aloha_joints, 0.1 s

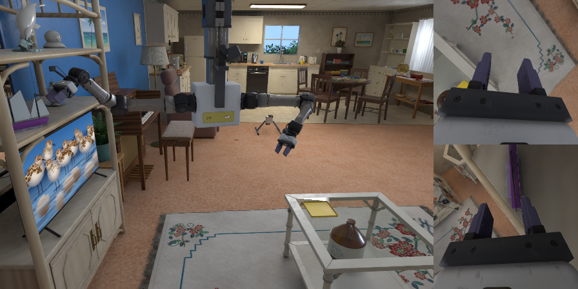R joints 145 93 -100 69 -124 72 11, 362 -871 1268, 61 -60 -52, -70 -71 0, 48. L joints 97 80 -116 125 -80 34 -29, 423 294 920, 31 -60 -74, -89 -46 0, 45. Torso joints 451. Base. Camera 1846 -465 1539, -91 23 -35, 25 97 1
[1.696, 1.399, -2.033, 2.180, -1.401, 0.600, -0.514, 0.48, 2.524, 1.617, -1.744, 1.211, -2.161, 1.261, 0.188, 0.51, 0.451, 0.000, 0.000, 0.000]

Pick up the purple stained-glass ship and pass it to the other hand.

[1.696, 1.398, -2.033, 2.180, -1.402, 0.600, -0.513, 0.48, 2.510, 1.589, -1.749, 1.145, -2.154, 1.263, 0.183, 0.47, 0.451, 0.000, 0.000, 0.000]
